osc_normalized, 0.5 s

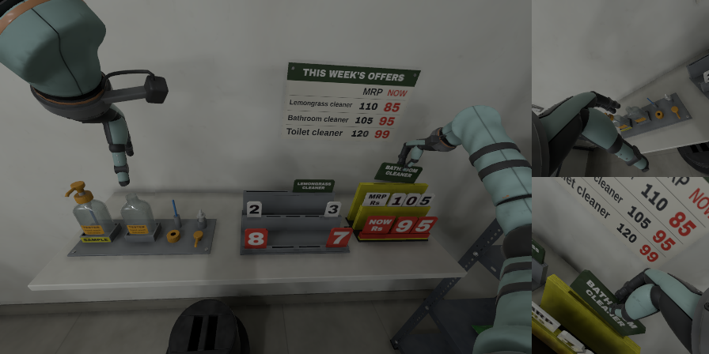R 437 -699 216, 8 9 -99, 92 -40 3, 0, tips 12 31 104, 17 44 105, 3 45 105. L 498 9 338, 0 0 -100, -100 0 0, 81, tips 13 10 103, 18 -89 104, 3 -90 105. Base. Camera 142 -46 506, 74 -42 -53, -46 -88 6

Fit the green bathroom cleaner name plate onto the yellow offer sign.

[-0.012, -0.026, -0.060, 0.000, 0.000, 0.000, 1.00, 0.000, 0.000, 0.000, 0.000, 0.000, 0.000, 0.000, 0.000, 0.000, 0.000, 0.000, 0.000, 0.000, 0.000, 0.000, -1.00, 0.000, 0.000, 0.000, 0.000, 0.000, 0.000, 0.000, 0.000, 0.000, 0.000, 0.000, 0.000]
